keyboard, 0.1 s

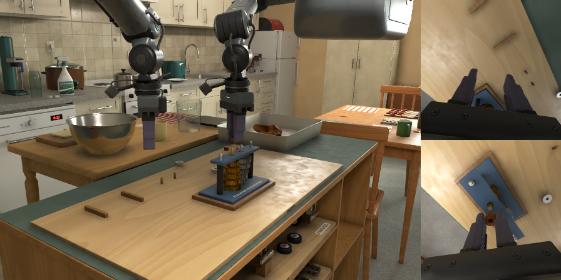R 71 245 1011, 0 100 0, -49 0 87, 20. L -153 247 946, 0 100 0, -17 0 99, 48. Base. Camera 425, 0 25 97, 100 -1 0

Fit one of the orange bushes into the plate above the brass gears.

R> a3 f2 s1 x10
